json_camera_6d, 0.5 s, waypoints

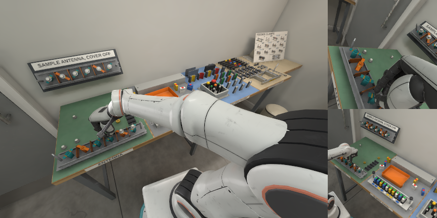R -283 123 609, -8 69 72, -91 -34 24, 1, tips 21 54 176, 34 75 178, 9 78 178, -14 60 80, -31 59 72. Base. Camera 611, 0 -70 -71
{"arm": {"position": [-0.283, 0.123, 0.609], "rotation": [-0.409, 0.633, -0.658, -0.909, -0.342, 0.236], "gripper": 0.001, "thumb": [0.021, 0.054, 0.176], "index": [0.034, 0.075, 0.178], "middle": [0.009, 0.078, 0.178], "ring": [-0.014, 0.060, 0.080], "little": [-0.031, 0.059, 0.072]}, "base": [0.000, 0.000, 0.000]}

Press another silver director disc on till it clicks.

{"arm": {"position": [-0.283, 0.129, 0.614], "rotation": [-0.409, 0.632, -0.658, -0.909, -0.343, 0.236], "gripper": 0.000, "thumb": [0.022, 0.062, 0.173], "index": [0.033, 0.070, 0.176], "middle": [0.009, 0.074, 0.176], "ring": [-0.014, 0.061, 0.079], "little": [-0.030, 0.059, 0.072]}, "base": [0.000, 0.000, 0.000]}
